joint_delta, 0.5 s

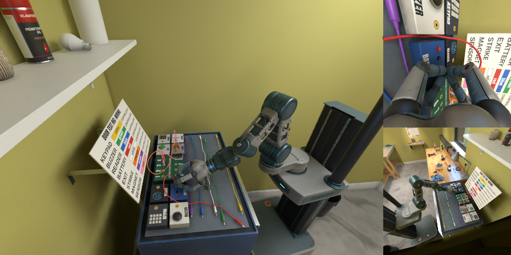R joints -6 -12 7 134 24 -17 67, 715 36 1032, 85 -13 -50, 24 -75 61, 9, tips 0 -16 155, 13 0 156, 0 12 156, -20 0 155. Torso joints 594. Base. Camera 771 561 1676, -19 -81 -55, -97 23 -1

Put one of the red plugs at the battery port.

R497497471510494540493491t500500500i480500488m500477485r500500500
